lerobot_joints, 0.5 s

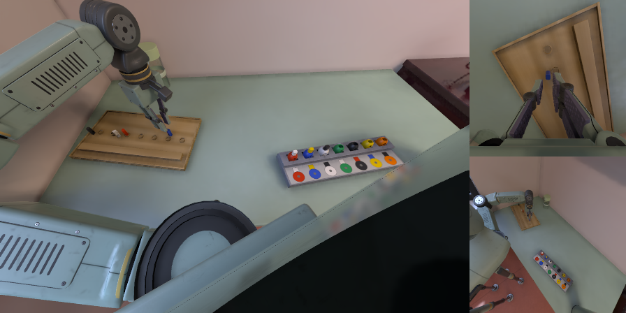R joints -61 107 72 113 67 99 90, 644 10 70, 0 0 -100, -57 82 0, 18. Torso joints 603. Base. Head -27 57. Camera 218 -31 428, 48 -24 -84, -45 -89 0
{"j1.pos": -61.5, "j2.pos": 107.1, "j3.pos": 72.3, "j4.pos": 113.0, "j5.pos": 67.4, "j6.pos": 98.9, "j7.pos": 89.6, "grip.pos": 15, "t1.pos": 603.3, "forward.pos": 0.0, "left.pos": 0.0, "turn_left.pos": 0.0, "pan.pos": -26.9, "tilt.pos": 57.2}

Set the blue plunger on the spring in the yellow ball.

{"j1.pos": -61.6, "j2.pos": 105.4, "j3.pos": 74.4, "j4.pos": 114.9, "j5.pos": 69.6, "j6.pos": 97.2, "j7.pos": 88.8, "grip.pos": 15, "t1.pos": 603.3, "forward.pos": 0.0, "left.pos": 0.2, "turn_left.pos": 0.0, "pan.pos": -26.8, "tilt.pos": 57.2}
